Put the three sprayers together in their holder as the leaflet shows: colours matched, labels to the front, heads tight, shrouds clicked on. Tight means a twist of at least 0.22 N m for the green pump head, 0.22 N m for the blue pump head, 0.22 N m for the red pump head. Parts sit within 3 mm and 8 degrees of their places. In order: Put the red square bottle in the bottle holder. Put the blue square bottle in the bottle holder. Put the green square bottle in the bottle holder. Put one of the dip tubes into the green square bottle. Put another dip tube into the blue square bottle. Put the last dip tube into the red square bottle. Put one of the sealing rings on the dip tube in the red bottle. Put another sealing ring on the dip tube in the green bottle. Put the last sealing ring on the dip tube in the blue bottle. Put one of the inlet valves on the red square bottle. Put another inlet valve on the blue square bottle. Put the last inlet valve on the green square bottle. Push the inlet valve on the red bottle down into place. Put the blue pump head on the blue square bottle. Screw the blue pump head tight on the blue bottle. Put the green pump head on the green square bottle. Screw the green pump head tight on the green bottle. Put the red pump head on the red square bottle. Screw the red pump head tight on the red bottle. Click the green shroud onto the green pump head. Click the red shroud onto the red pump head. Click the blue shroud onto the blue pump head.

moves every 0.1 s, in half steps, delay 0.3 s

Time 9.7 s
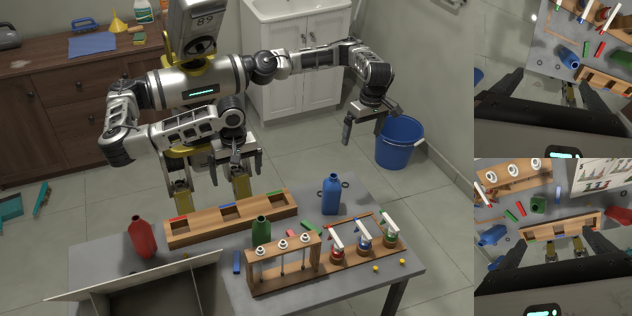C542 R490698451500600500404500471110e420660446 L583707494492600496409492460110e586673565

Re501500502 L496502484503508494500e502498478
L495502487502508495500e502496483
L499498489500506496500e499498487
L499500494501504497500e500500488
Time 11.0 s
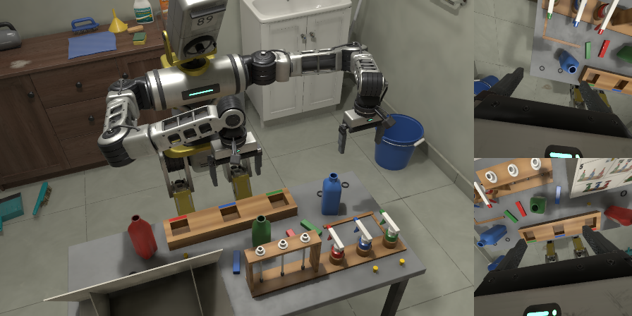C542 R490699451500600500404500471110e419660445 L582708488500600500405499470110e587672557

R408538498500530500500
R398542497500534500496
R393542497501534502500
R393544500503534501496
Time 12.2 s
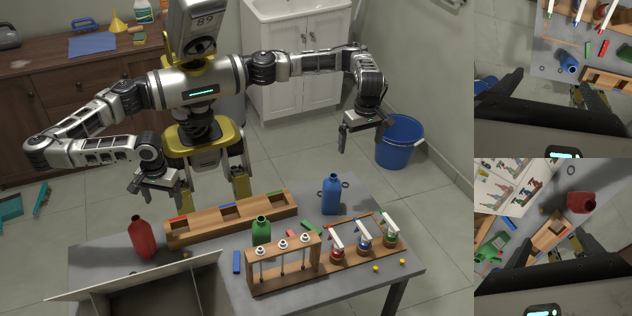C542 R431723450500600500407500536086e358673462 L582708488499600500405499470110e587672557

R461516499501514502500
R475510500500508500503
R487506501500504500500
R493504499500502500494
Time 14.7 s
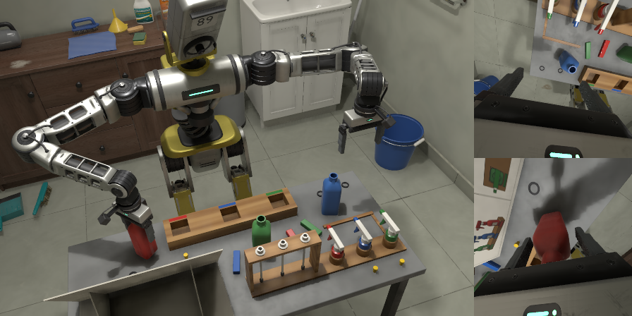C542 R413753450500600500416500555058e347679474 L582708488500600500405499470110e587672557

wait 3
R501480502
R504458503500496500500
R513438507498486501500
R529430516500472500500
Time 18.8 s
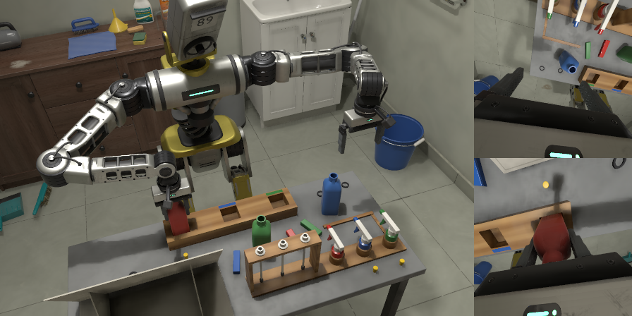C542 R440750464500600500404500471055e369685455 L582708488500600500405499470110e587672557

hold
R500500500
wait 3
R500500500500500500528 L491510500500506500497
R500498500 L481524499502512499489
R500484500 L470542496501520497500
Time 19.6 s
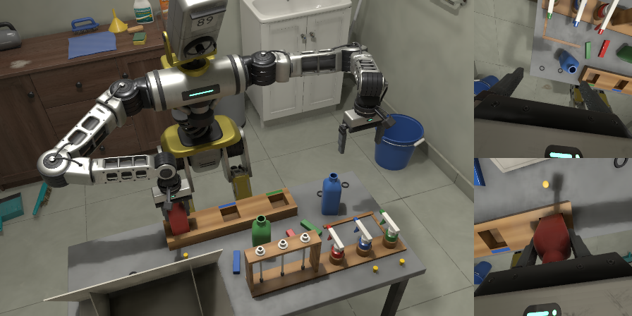C542 R440750464500600500404500471055e369685455 L582708488500600500405499470110e587672557

R500466500 L459556493499526498492
R497436499 L450564493500530500500
R492412493500504500500 L449564494500530500495
R473402480500512500500 L458554494500526500500
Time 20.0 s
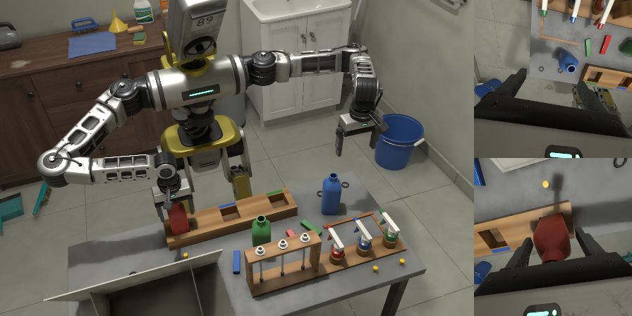C542 R440748464500600500404500471083e369683455 L577714487501600500402501481091e587673557

R452406467500522500500 L468542495500520500500
R428426453500532500500 L477526496500512500500
R414448443503540501500 L487516498500508500500
R405462436503544501500 L495508498
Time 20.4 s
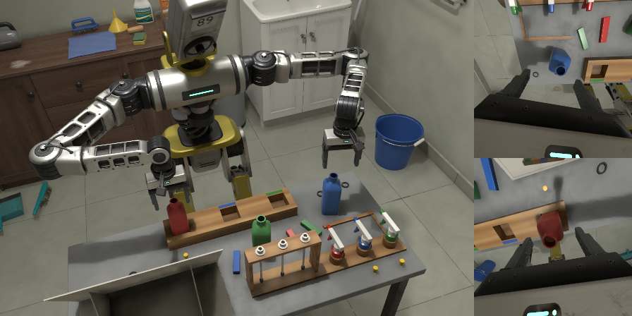C542 R436730461500600499403500477083e362674458 L567727486501600500400501501086e588676555

R403466435500546500500 L497506499500502500503
R403468435500546500500
R403468435500544500500 L498500501499500503495
R408470437499542503500
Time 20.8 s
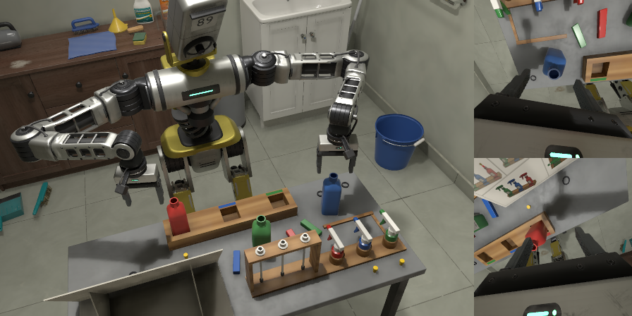C542 R418719449501600500400501506083e348672473 L565730486501600500400501506086e588677554

R415472442499540503500 L500500500500500500500
R430478452499534503500
R442482461500526500500
R460488474500518500500
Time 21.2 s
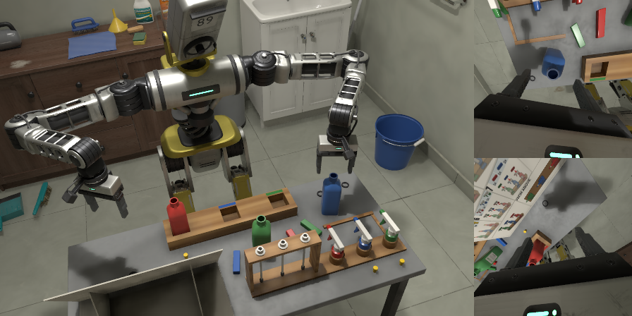C542 R395711434501600500409500541083e342671481 L564730486500600500400500507084e588677554

R475492484498510501500
R489496492498504501500
hold
hold
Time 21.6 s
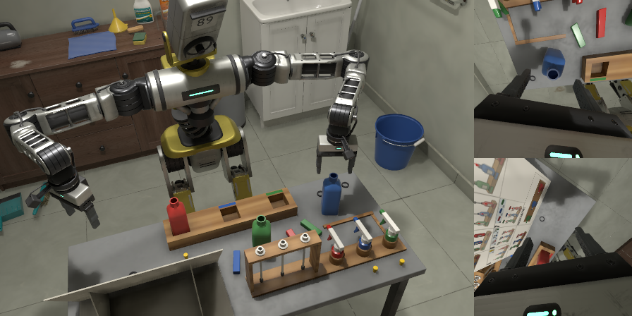C542 R386708428501600500416501554083e341671482 L564730486501600500400501507084e588677554

hold
L502514499
L502530499
L500546500
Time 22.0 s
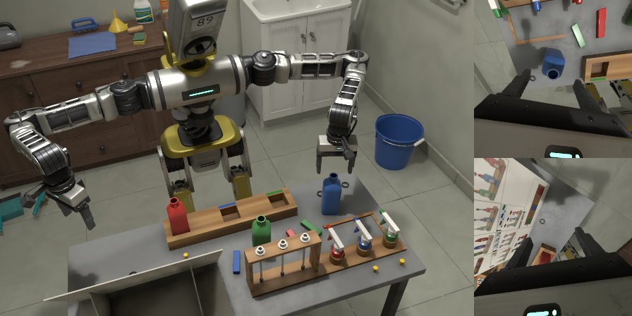C542 R385708428501600500416501554083e341671483 L564730486501600500400500507084e588677554

L501554497500498500500
L502556499
L500552500
L498548501
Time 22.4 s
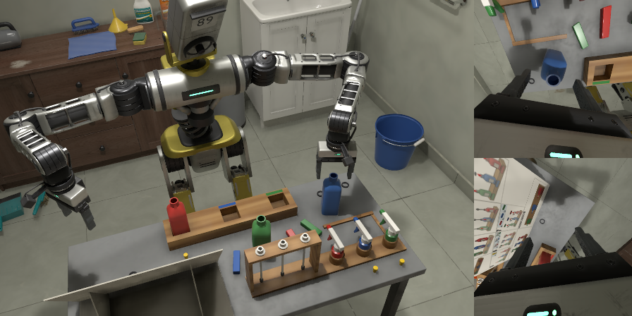C542 R385708428501600500416501554083e341671483 L565740485500600500400500506084e587678553

L500544500
L502532499
L500522500
L500510500
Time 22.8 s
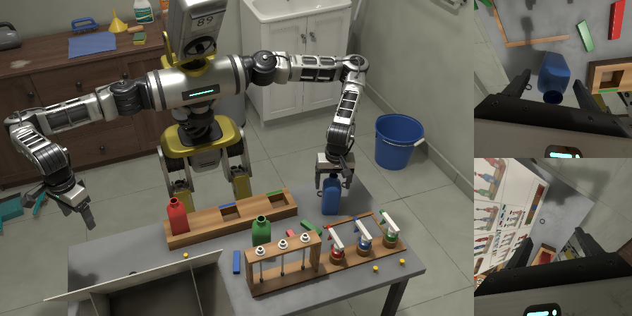C542 R385708428501600500416501554083e341671483 L565749485500600500400500506084e587681552

L500504500
L500500500
L500500500500500500463
hold
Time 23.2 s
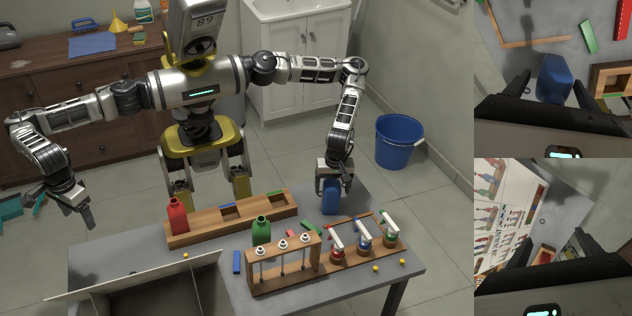C542 R386708428501600500416501554083e341671483 L565752485500600500400500506084e587682552

hold
hold
hold
hold
hold
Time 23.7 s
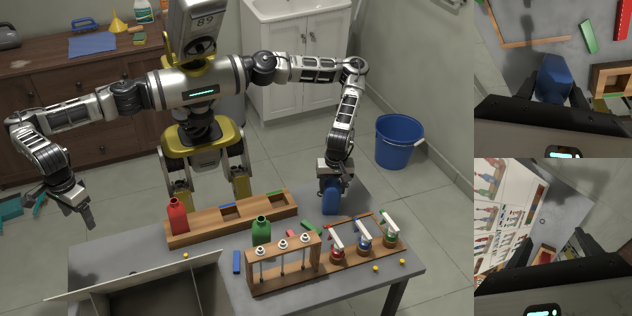C542 R386708428501600500416501554083e341671483 L565753485500600500400500506056e587682552

hold
L500482500
L497460499
L486438499500498500500
L469428497500496500500
L434442493500492500500e501490468
L402466488500490500500
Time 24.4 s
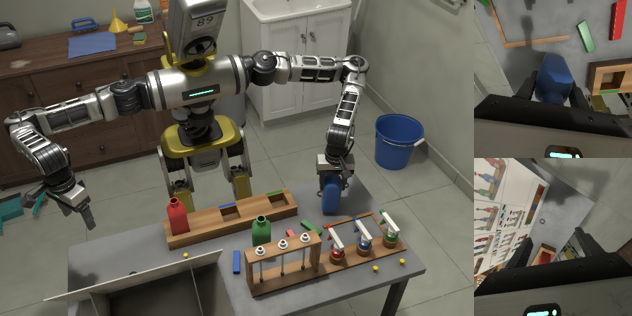C542 R386708428501600500416501554083e341671483 L564745485500600500400500505056e587680553

L385484486500488500500
L380492486501486502500
L380492486501484502500
L380492486500484500500
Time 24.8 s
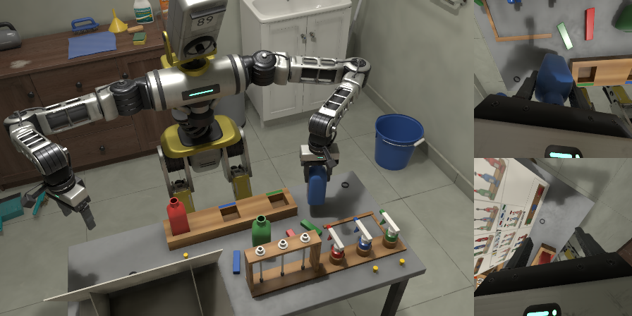C542 R385708428500600500416501554083e341671483 L542736483501600500400501497056e587681542

L380492486500486500500e458516391
L381494488498486501500
L381494488499486503500
L381492488501486502500
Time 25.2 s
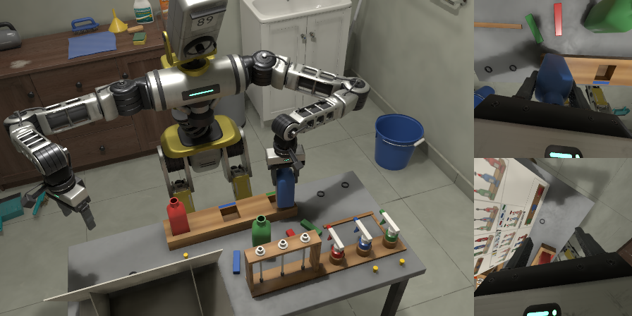C542 R386708428500600500416500554083e341671483 L519735480501600500401501487056e579686519

L385492486501486502500
L390496487498486501500
L415512490498488501500
L442528493
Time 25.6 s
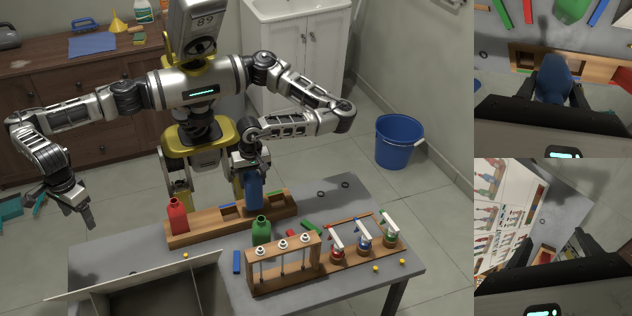C542 R385708428500600500416500554083e341671483 L491733478501600500403501476056e563689497

L471532498501496502500
L490526499
L500516500
L502508499
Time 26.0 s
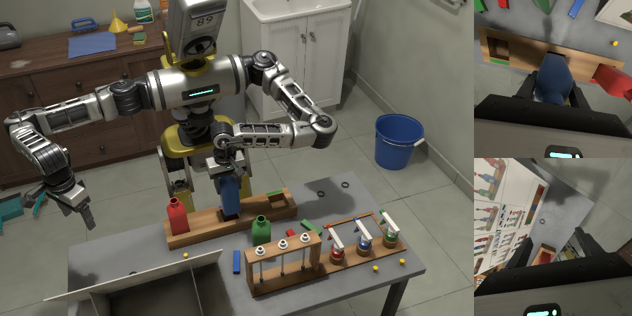C542 R385708428500600500416501554083e341671483 L481737477501600500404501471056e551692489

hold
hold
hold
L500502500
